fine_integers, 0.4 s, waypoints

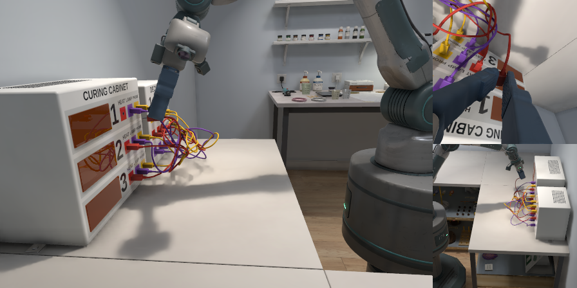R 547 455 207, 22 33 -92, -69 71 10, 12. Base. Camera 164 904 314, 45 -84 -30, -88 -47 -3
54735,45547,20680,-10252,25945,3374,1203,0,0,0

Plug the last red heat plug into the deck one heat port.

59398,44719,21376,-6002,26944,2467,0,20,7,-3
